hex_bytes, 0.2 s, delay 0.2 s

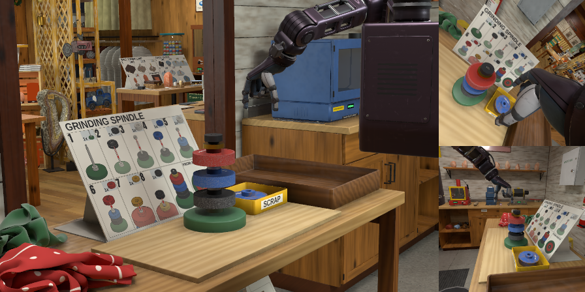R 93 171 1534, 0 100 0, -78 0 62, 48, tips 12 -2 105, 13 81 105, 6 37 62, -8 34 55, -18 33 50. Base. Camera 1325, 0 17 99, 100 2 0

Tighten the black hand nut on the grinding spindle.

done
